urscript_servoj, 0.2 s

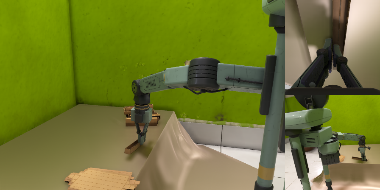R joints -112 99 112 72 -107 -70 -133, 361 616 253, 4 3 -100, 5 100 3, 1. Torso joints 134. Camera -685 309 729, 93 27 -24, 28 -96 -1
servoj([-1.9500, 1.7291, 1.9484, 1.2551, -1.8603, -1.2183, -2.3158])
rq_move(254)
set_torso([0.134])

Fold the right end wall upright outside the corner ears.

servoj([-1.9971, 1.7008, 1.9146, 1.2645, -1.8824, -1.1888, -2.2752])
rq_move(255)
